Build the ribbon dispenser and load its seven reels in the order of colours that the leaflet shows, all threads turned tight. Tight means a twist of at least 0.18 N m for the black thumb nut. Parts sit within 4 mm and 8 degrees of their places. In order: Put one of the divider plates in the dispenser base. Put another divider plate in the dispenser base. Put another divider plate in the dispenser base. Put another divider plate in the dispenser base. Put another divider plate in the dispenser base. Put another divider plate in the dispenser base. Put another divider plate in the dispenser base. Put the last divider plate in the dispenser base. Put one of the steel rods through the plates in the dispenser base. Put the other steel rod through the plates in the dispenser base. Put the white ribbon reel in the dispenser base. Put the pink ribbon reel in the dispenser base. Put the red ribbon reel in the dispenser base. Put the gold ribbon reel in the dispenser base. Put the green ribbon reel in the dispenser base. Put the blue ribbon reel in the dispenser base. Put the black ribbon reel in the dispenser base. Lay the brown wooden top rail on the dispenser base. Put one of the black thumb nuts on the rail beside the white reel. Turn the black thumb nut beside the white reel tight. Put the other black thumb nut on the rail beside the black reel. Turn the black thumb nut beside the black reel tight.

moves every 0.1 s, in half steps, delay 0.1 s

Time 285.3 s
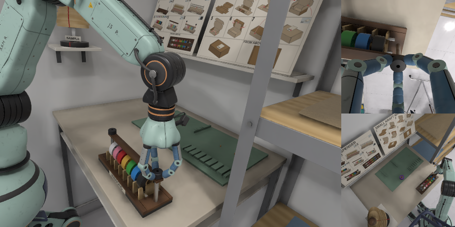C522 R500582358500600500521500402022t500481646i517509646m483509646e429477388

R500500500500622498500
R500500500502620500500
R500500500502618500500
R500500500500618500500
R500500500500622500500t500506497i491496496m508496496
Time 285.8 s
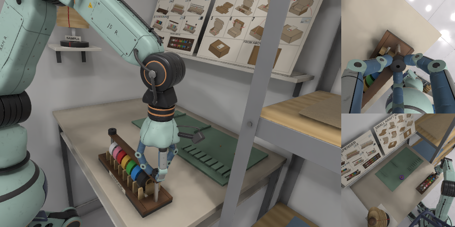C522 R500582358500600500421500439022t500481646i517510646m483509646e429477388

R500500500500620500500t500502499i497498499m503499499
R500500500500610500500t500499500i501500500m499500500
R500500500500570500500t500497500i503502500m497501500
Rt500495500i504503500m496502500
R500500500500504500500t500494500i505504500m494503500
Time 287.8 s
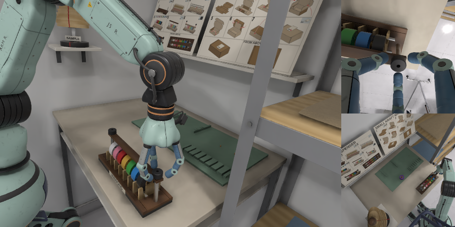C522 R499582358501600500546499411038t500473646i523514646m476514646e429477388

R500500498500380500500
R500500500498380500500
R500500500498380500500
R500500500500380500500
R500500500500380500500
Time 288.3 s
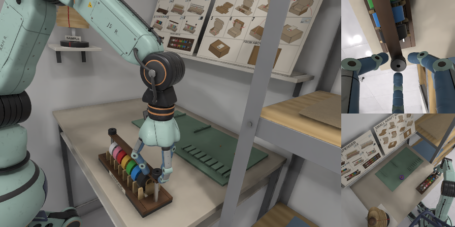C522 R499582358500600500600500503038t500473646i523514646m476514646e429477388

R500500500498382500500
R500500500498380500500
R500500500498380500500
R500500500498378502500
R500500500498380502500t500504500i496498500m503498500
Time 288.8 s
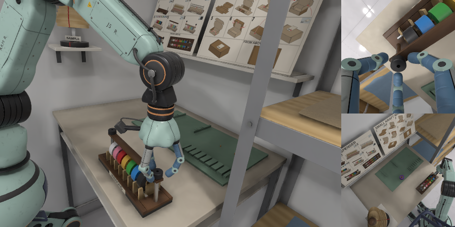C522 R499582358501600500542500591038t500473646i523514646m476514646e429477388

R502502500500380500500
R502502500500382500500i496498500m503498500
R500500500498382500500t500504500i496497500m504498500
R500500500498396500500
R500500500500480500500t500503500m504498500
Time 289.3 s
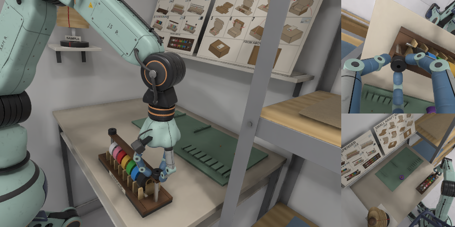C522 R500582358500600500437501578028t500478646i519511646m480511646e429477388

R500502500502568500500t500504498i493496496m507496497
R500500500502612500500t500511495i484491491m515491492
R500500500500620500500t500515492i479488487m519488488
R500500500500620500500t500514493i480490489m518489489
R500498500500622500500
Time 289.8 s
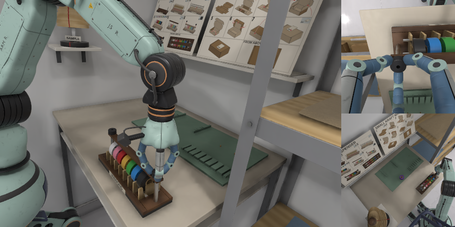C522 R500583358500600500502500600021t500481645i517508645m484510645e429477388

R500498500500620500500i480490489m518488489
R500498500500620498500t500514493i479490488
R500498500502620498500
R500498500502620500500
R500498500502620500500
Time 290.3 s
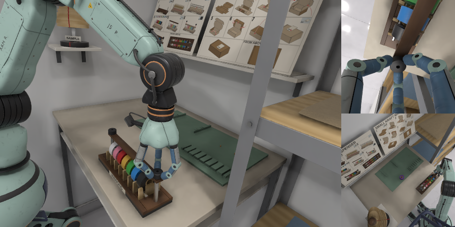C522 R500583358501600500591500541021t500481645i516508645m484510645e429477388

R500498500500618500500
R500498500500618500500
R500498500502620500500
R498498500502620498500
R500498500500620498500
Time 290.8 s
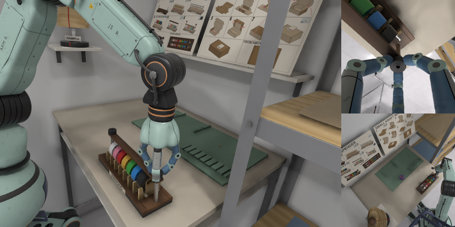C522 R500583358500600500577500437021t500481645i516509645m484510645e429477388

R500498500500622500500
R500498500502620500500
R500500500502618500500
R500498500500618500500
R500498500500620500500
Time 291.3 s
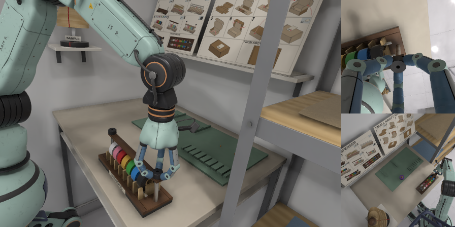C522 R500583358500600500476500403021t500481645i516509645m484510645e429477388

R500500500500620498500
R500498500500620498500i480491489m518488489
R500498500500620500500t500511495i485493492m514491492
R500500500502622500500t500504499i495497498m505497498
R500500500500612500500t500499500i501500500m499501500
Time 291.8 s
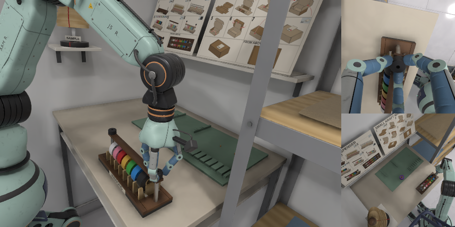C522 R500583358500600500402500479021t500481645i516509645m484510645e429477388

R500498500500570500500t500497500i502501500m497501500
R500500500500524500500t500496500i503502500m497501500
hold
Rt500499500
R500500500500492500500t500498500i502502500m498501500
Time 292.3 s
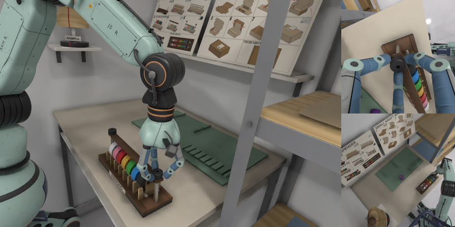C522 R500583358500600500402501522029t500477645i520510646m480511645e429477388

R500500500500450500500t500497501i503502501m497502501
R500498500500406500500i503502501
R500498500498384500500t500498501i502502501m498501501
R500498500498380500500
R500500502500380502500t500499500
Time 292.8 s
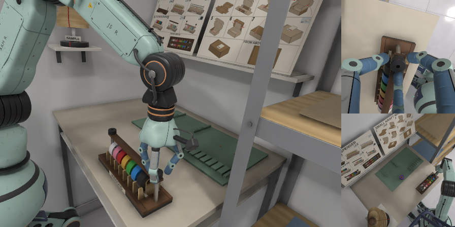C522 R500582358501600499411500454036t500474646i523513647m478513646e429477388

R500500500500380502500
R500500500500382500500m499501500
R498500500500382500500
R498500500500382500500
R500500500500380500500
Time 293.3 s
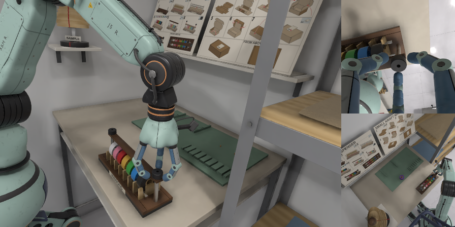C522 R499582358500600500502500400037t500473646i523513647m477514647e429477388

R500500500498378500500
R500500500498380500500
R500500500500380500500
R500500498500380500500
R500500498498380500500
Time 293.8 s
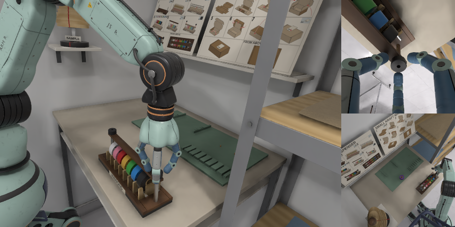C522 R499582358501600500591499459038t500473646i523513647m477514647e429477388

R500500500498380500500
R500500500498380502500
R500500500498380502500
R502500500500378502500
R502500500500378500500
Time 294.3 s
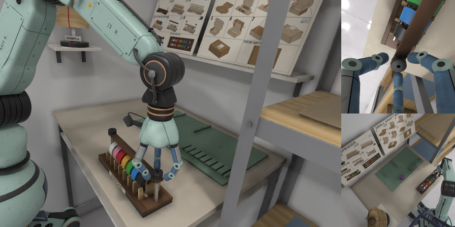C522 R499582358500600500576500564038t500473646i523513647m477514647e429477388

R500500500500380500500
R500500500498382500500t500504500i496497500m504497500
R500500500498382500500
R500502500498380500500t500504500i495497500
R500502500500380500500t500504500i496498500m504498500
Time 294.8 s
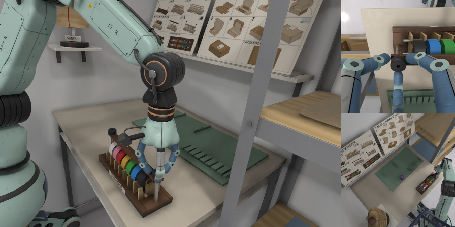C522 R500582358500600500475500597031t500477646i520511647m479512647e429477388

R500500500500398500500t500503499i495498498m505497498
R500500500500480500500t500510496i486492493m514492493
R500500500500568500500t500516492i479488487m520488488
R500500500500612500500t500514494i481489489m519489490
R500498500500620500500t500513494m518490490
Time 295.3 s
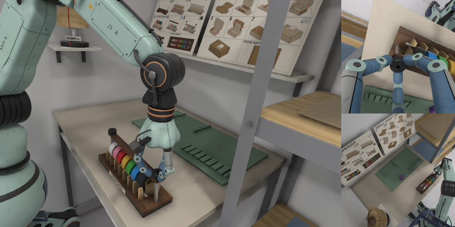C522 R499583358500600500458500591022t500481645i516509646m483510645e429477388

R500498500500620500500i482490490
R500498498502622500500m517490490
R500498498502622498500i482491490
R500498500500620500500
R500498500500618500500
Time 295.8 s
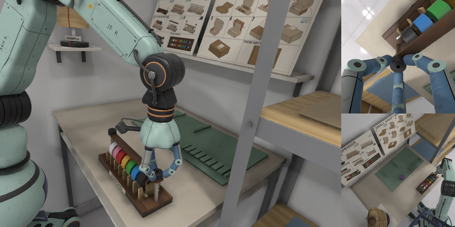C522 R499583358501600500564500577022t500481645i516509646m484510645e429477388

R500498500502620500500t500512495m516490491
R500498500502620498500
R500498500500620500500t500511495i483491491
R498498500500620500500
R498498500502620500500i484491491m515491492
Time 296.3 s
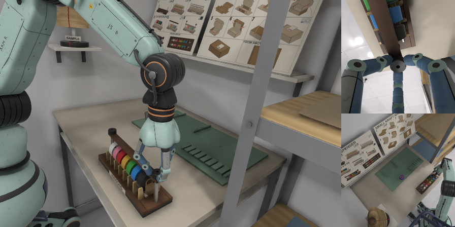C522 R500583358500600500597500476022t500481645i516509646m483510645e429477388

R498498500502620498500
R500498500500620500500
R500498500500618500500
R500498500502620500500
R500498500502620498500
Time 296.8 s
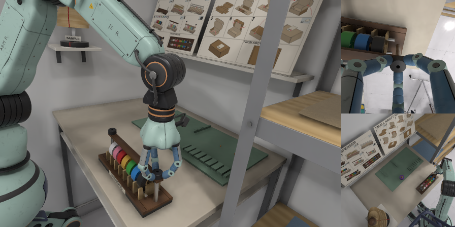C522 R500583358500600500521500402022t500481645i516509646m483510645e429477388

R500498500500620500500t500510495i484492491m514491492
R500498500500620500500
R500498500500620500500
R500498500500620498500
R500498500500620500500t500509496i487494494m512493494
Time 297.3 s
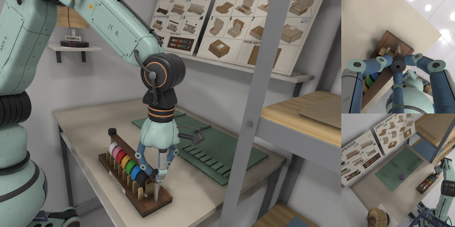C522 R500583358500600500421500439022t500481645i516509646m483509645e429477388

R500498500500620500500t500503499i496498498m504498498
R500498500500614500500t500499500i501500500m499501500
R500498500500568498500t500497500i503501500m497501500
R500498500500524500500t500495500i503502500m496502500
hold
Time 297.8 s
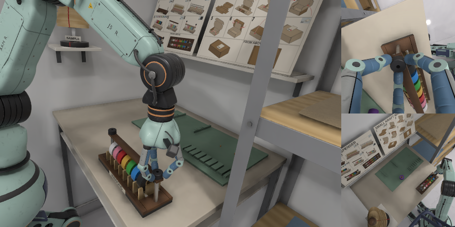C522 R500583358501600500402501521027t500478646i519510646m481511646e429477388

Rt500498500i503502500
R500500500500492500500t500498500i503502500m498501500
R500500500500450500500t500498501
R500500502500406500500m498501501
R500500502500384500500i501501501
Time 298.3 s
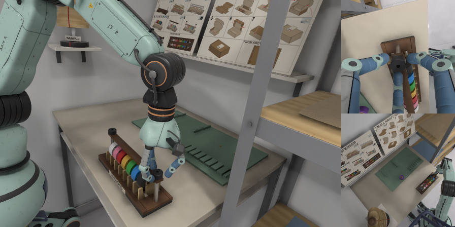C522 R500583358500600500400500497035t500474646i522513646m478513646e429477388

R500500500500378500500
R500500500498382500500
R500500500498382500500
R498500500500380500500
R498500500500380500500
